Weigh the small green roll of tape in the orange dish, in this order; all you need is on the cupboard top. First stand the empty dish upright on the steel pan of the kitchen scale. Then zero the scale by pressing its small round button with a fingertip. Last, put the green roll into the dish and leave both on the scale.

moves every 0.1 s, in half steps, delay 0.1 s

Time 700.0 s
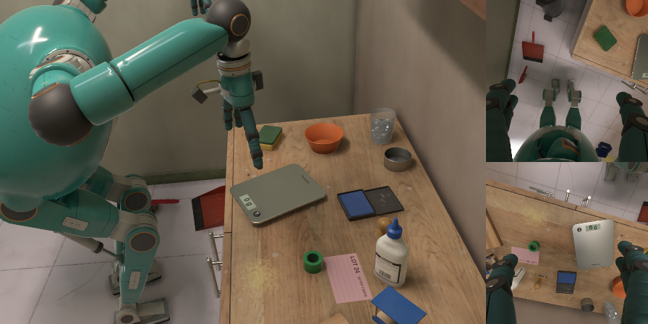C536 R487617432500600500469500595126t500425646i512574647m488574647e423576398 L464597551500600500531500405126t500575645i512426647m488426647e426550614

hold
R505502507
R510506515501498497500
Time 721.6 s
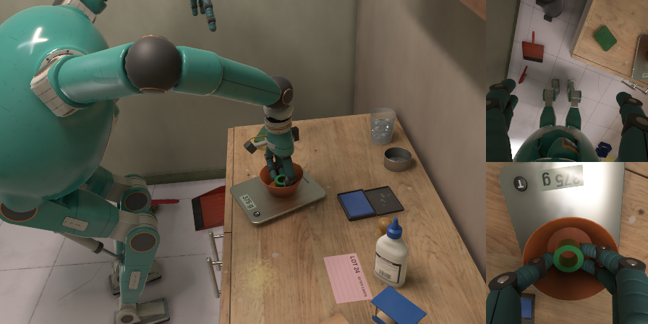C536 R505669464500600500465500594032t500475646i512525646m488525646e455572425 L464597551500600500531500405126t500575645i512426647m488426647e426550614

Rm500503500
Rt500497500i500504500m500504500
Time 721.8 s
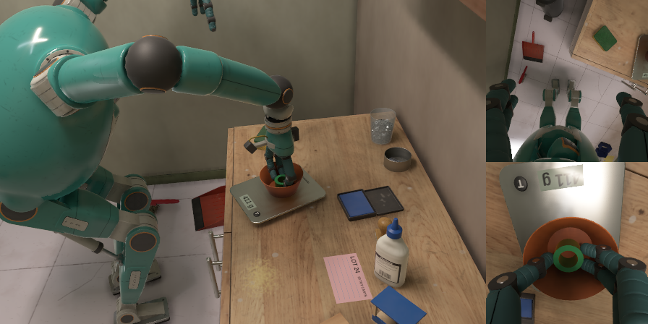C536 R505669464500600500465500594033t500475645i512525646m488525646e455572425 L464597551500600500531500405126t500575645i512426647m488426647e426550614

hold
Ri500505500m500505500
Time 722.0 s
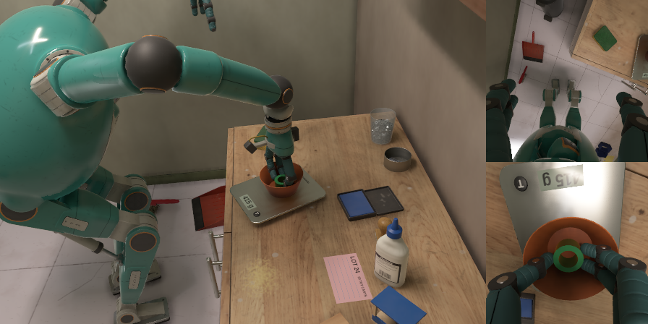C536 R505669464500600500465500594033t500475645i512525646m488525646e455572425 L464597551500600500531500405126t500575645i512426647m488426647e426550614

Rt500496500
Ri500506500m500505501
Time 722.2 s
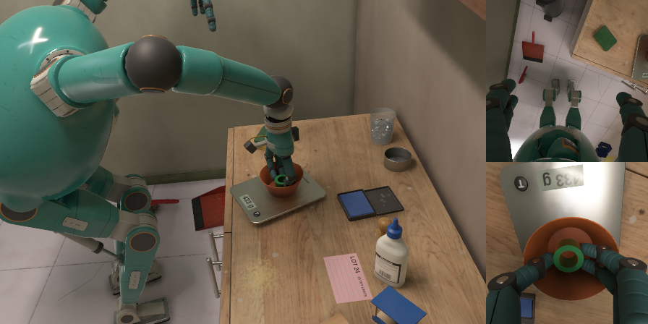C536 R505669464500600499465501594033t500475645i512526646m488525646e455572425 L464597551500600500531500405126t500575645i512426647m488426647e426550614

R500502500t500495500m500506501
R500490500i500507501
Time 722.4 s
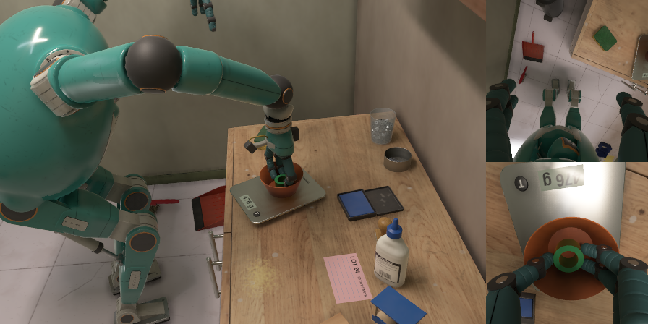C536 R505669464500600499465501594033t500475645i512526646m488526646e455572425 L464597551500600500531500405126t500575645i512426647m488426647e426550614

R500476500t500494501m500506501
R498452501i500505501e483498478
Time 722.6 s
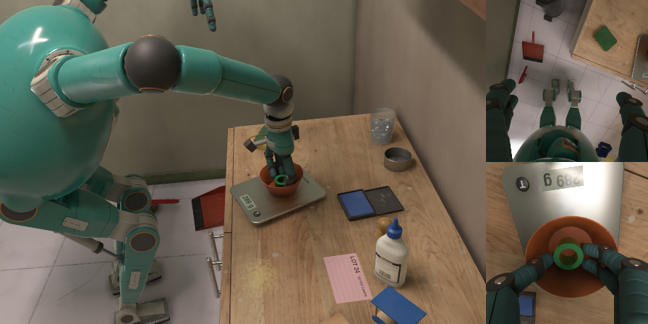C536 R505665464500600500465500594043t500471645i512531647m488530647e454571425 L465597551500600500531500405126t500575645i512426647m488426647e426550614

R500432500t500499500i500499500m500499500
R499424496500502500500t500501500i500496500m500497500
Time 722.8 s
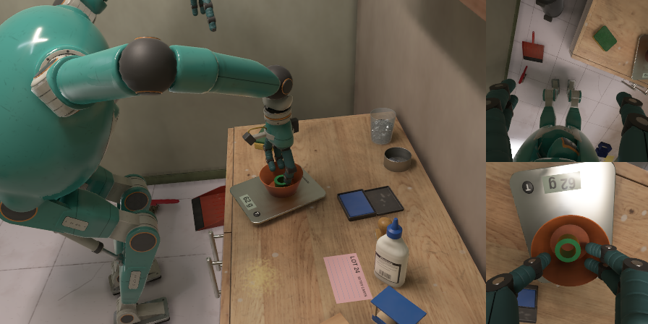C536 R505657464500600500465500594043t500470645i512531647m488530647e452571422 L464597551500600500531500405126t500575645i512426647m488426647e426550614

R498422490
R493428464i500497500
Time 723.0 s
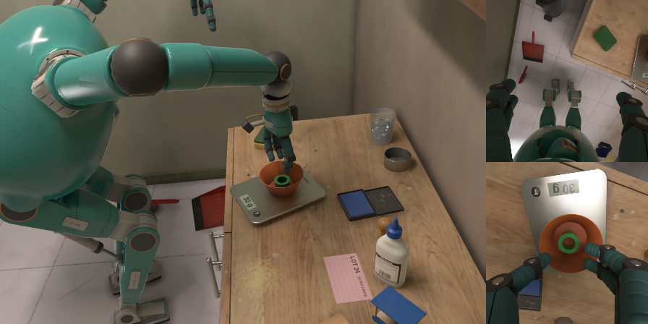C536 R505651463500600500466500594041t500471645i512529647m488529647e449570419 L464597551500600500531500405126t500575645i512426647m488426647e426550614

R488436438
R485446426
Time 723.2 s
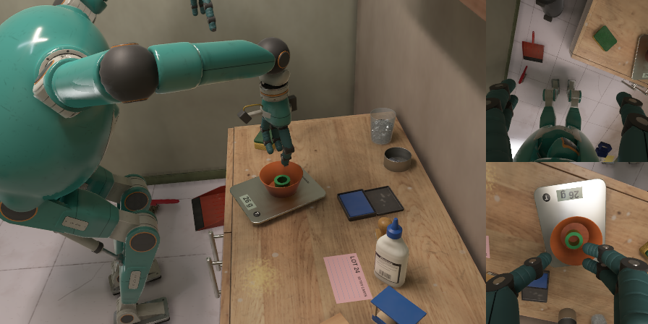C536 R503644457500600500466500594040t500471645i512528647m488528647e444572413 L464597551500600500531500405126t500575645i512426647m488426647e426550614

R487454430
R489466448
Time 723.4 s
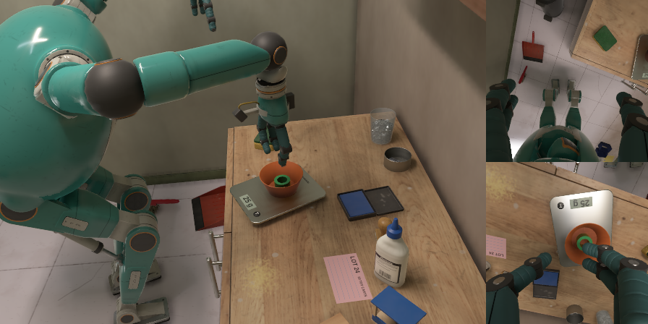C536 R502638449500600500466500594040t500471645i512528647m488528647e440575408 L464597551500600500531500405126t500575645i512426647m488426647e426550615

R493480469
R497490486
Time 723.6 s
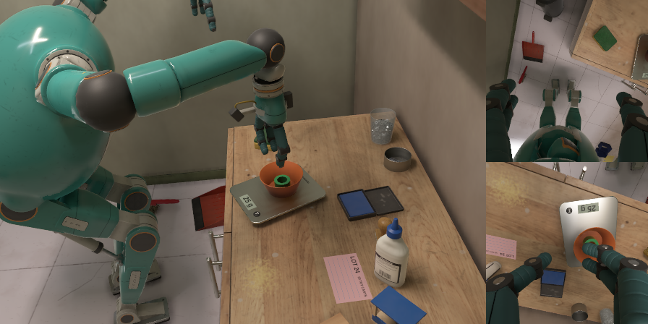C536 R501636445500600500466500594040t500471645i512528647m488528647e438577406 L464597551500600500531500405126t500575645i512426647m488426647e426550615

hold
R502500499
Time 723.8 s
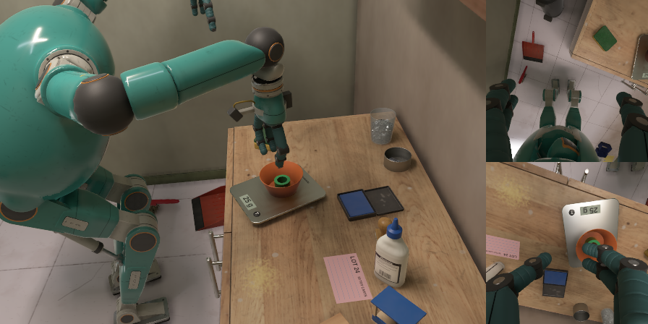C536 R501635445500600500466500594039t500471645i512528647m488528647e437577406 L464597551500600500531500405126t500575645i512426647m488426647e426550614

hold
hold
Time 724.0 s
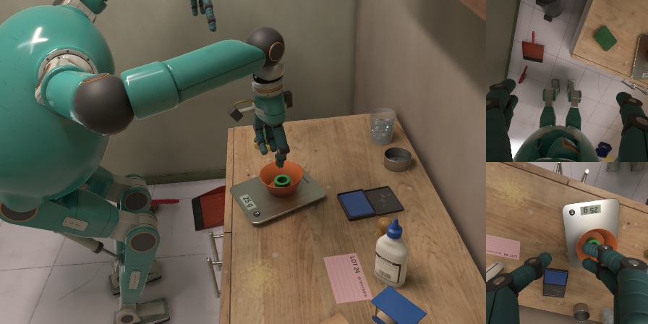C536 R501636444500600500466500594039t500471645i512528647m488528647e438577406 L464597551500600500531500405126t500575645i512426647m488426647e426550614

hold
hold
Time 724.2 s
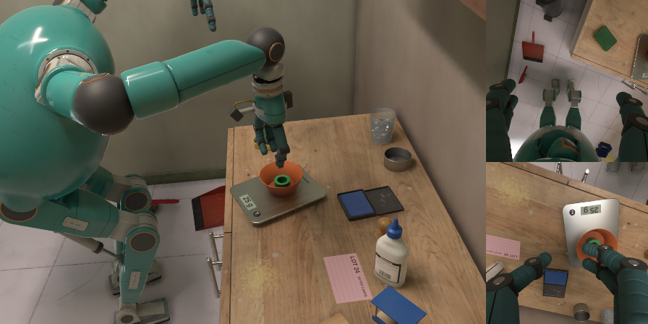C536 R501636444500600500466500594039t500471645i512528647m488528647e438577406 L464597551500600500531500405126t500575645i512426647m488426647e426550614

hold
hold
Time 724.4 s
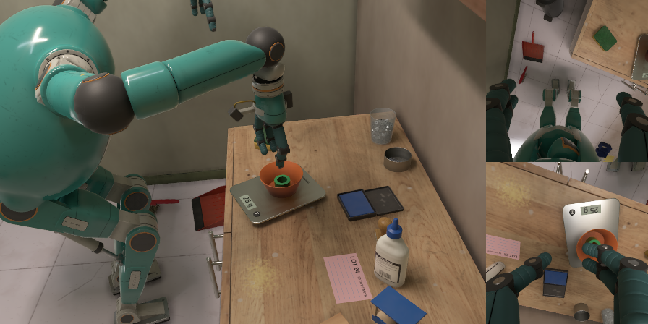C536 R501636444500600500466500594039t500471645i512528647m488528647e438577406 L464597551500600500531500405126t500575645i512426647m488426647e426550614

hold
hold
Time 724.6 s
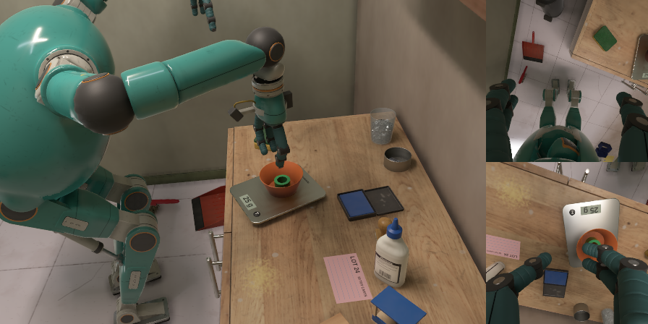C536 R501636444500600500466500594039t500471645i512528647m488528647e438577406 L464597551500600500531500405126t500575645i512426647m488426647e426550614

done
